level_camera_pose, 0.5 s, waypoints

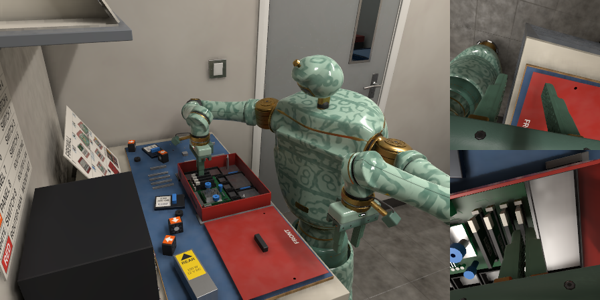R -86 642 1057, -1 100 -1, -37 1 93, 4. L 296 575 617, 0 100 0, -92 0 -38, 44. Base. Camera 703, 0 46 89, 100 -1 0
R478660514499600499463501593004 L574644404500600500408500462044 B500500500

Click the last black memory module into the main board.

R478664514499600499463500593000
